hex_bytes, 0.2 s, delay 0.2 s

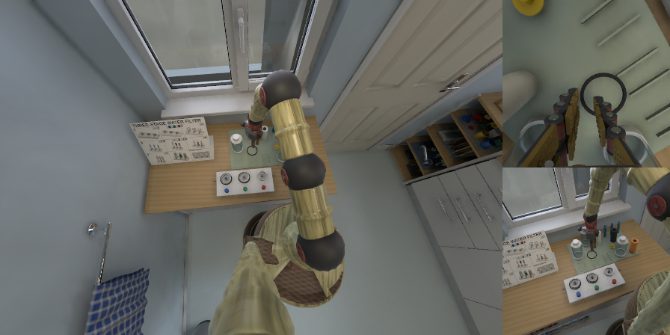R 24 998 551, 0 100 -1, -46 -1 -89, 20. Camera 1060, 0 93 36, 100 0 0

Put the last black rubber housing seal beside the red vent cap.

800800800800800800D93
